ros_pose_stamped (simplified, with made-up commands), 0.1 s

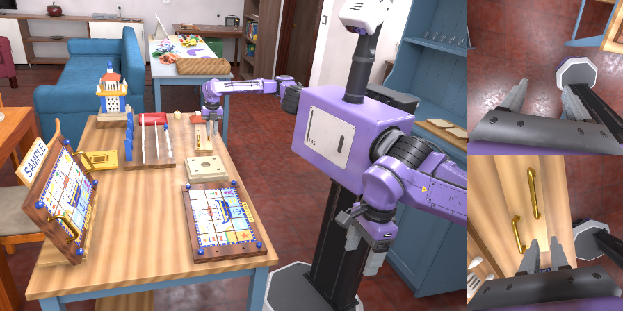R 256 -583 82, 0 1 -100, -95 32 0, 24. L 340 364 192, 0 0 -100, -27 -96 0, 67. Base. Camera 891 687 733, -45 -75 -48, -87 48 6
right_pose: {position: {x: 0.2558, y: -0.5830, z: 0.0822}, orientation: {x: -0.581, y: 0.814, z: 0.003, w: 0.002}}
right_gripper: {position: 0.0236}
left_pose: {position: {x: 0.3403, y: 0.3636, z: 0.1918}, orientation: {x: -0.990, y: 0.138, z: -0.001, w: 0.001}}
left_gripper: {position: 0.0669}
base: {forward: 0.0000, left: 0.0000, turn_left: 0.000}

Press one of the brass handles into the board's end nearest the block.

right_pose: {position: {x: 0.2393, y: -0.6443, z: 0.0786}, orientation: {x: -0.559, y: 0.829, z: -0.001, w: 0.001}}
